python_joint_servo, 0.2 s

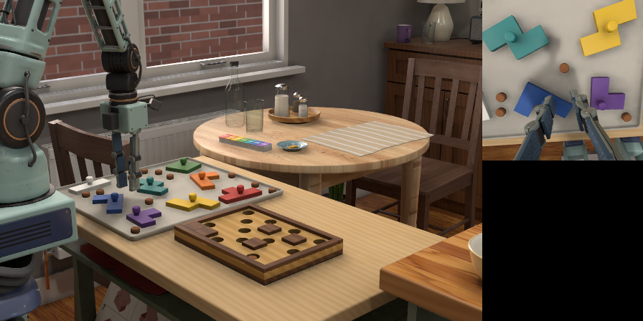R joints -11 21 17 128 -11 33 25, 362 157 74, -1 -1 -100, 19 -98 1, 30. Torso joints 380. Base. Camera -434 -1195 578, 62 73 -29, 76 -65 -1
arm.servo_j([-0.184, 0.360, 0.293, 2.232, -0.195, 0.582, 0.430])
arm.gripper.move(0.030)
torso.move(0.380)
base.move(0.000, 0.000, 0.000)

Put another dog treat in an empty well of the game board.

arm.servo_j([-0.302, 0.412, 0.305, 2.152, -0.208, 0.608, 0.534])
